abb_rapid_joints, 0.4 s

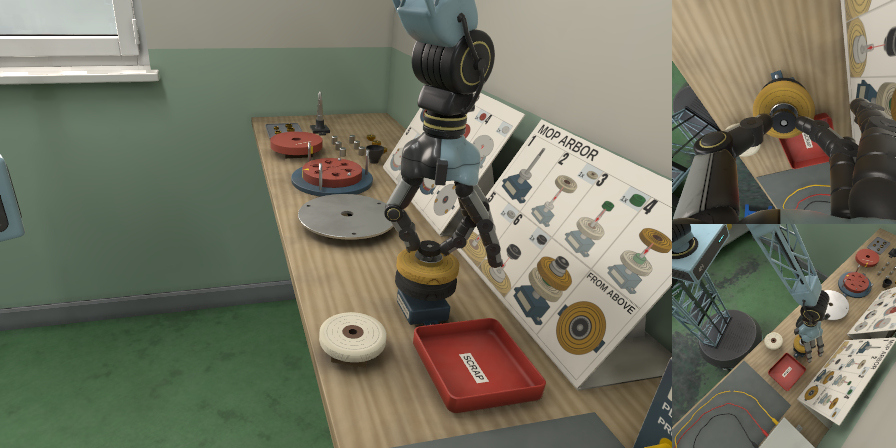R joints 23 46 10 103 -14 32 43, 698 -180 987, 0 0 -100, 68 -74 0, 29, tips 0 -27 175, 30 95 176, 0 25 178, -30 97 176. Torso joints 679. Base. Camera 137 -635 1372, 56 69 -45, 78 -62 2
MoveAbsJ [23.0,46.2,9.8,103.1,-13.9,31.8,43.0], vmax, fine, tool0;
g_MoveTo 28.8;
Set_thumb [0.0,-27.3,175.2];
Set_index [30.3,94.9,175.9];
Set_middle [0.0,24.8,177.9];
Set_ring [-30.3,97.2,175.6];
Set_torso [679.2];
Set_base [0.0,0.0,0.0];

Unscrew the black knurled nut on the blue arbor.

MoveAbsJ [32.2,48.3,21.8,103.0,-29.0,34.4,4.3], vmax, fine, tool0;
g_MoveTo 13.8;
Set_thumb [0.0,-18.8,172.5];
Set_index [30.3,94.5,176.1];
Set_middle [0.0,10.9,172.7];
Set_ring [-30.3,96.8,175.8];
Set_torso [680.5];
